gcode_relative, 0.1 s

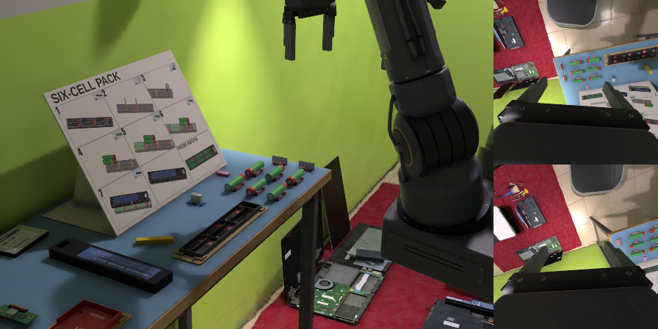R 393 -211 245, 0 0 -100, 0 100 0, 110. L 440 68 308, 0 0 -100, 0 100 0, 110. Base. Camera -486 1208 637, 65 -67 -37, -72 -70 0

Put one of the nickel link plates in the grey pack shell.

T2 G91 G1 X2.6 Y-2.1 Z-7.7 A0.0 B0.1 C0.5 S70.0
